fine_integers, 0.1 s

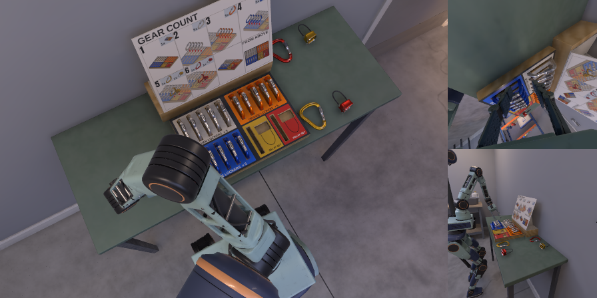R 377 55 89, 29 -67 -69, 92 -1 39, 53. Base. Camera 30 93 1143, 28 -15 -95, -47 -88 0
37699,5534,8887,17908,15152,-2957,5288,0,0,0

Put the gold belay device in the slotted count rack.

37657,5669,11787,17906,15132,-3001,5975,0,10,0
